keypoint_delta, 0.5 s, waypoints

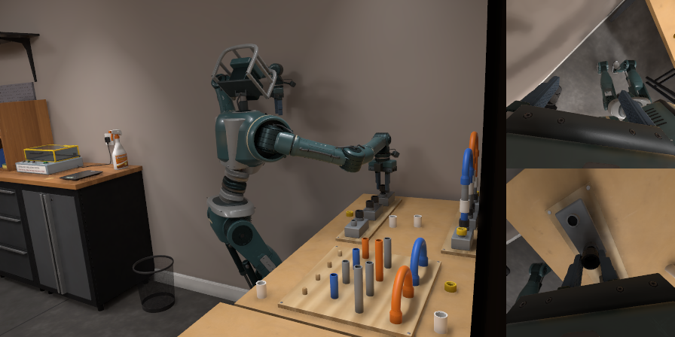R 530 505 1792, 0 100 -1, 70 -1 -72, 29. L 116 174 2141, 0 100 -1, 7 -1 -100, 110. Base. Camera 585, -2 21 98, 100 8 0

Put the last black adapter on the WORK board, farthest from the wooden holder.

R500511500521499480480499522 B500500500
